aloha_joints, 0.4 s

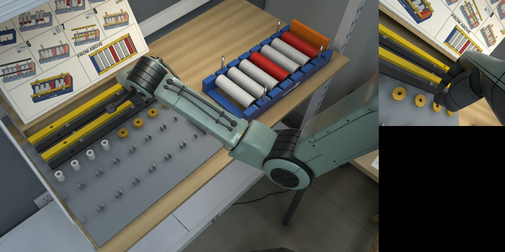R joints -55 17 93 -26 -79 29, 485 446 86, 9 -9 -99, 93 37 5, 0, tips 19 43 148, 21 70 150, 8 52 90, -13 48 80. Torso joints 790. Base. Camera -195 378 855, 60 -7 -80, -12 -99 -1
[-0.966, 0.298, 1.627, -0.455, -1.380, 0.513, 0.00, 0.019, 0.043, 0.148, 0.021, 0.070, 0.150, 0.008, 0.052, 0.090, -0.013, 0.048, 0.080, 0.790, 0.000, 0.000, 0.000]

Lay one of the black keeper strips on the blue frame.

[-1.078, 0.421, 1.389, -0.433, -1.286, 0.452, 0.00, 0.019, 0.042, 0.149, 0.021, 0.071, 0.150, 0.008, 0.052, 0.090, -0.013, 0.048, 0.079, 0.790, 0.000, 0.000, 0.000]
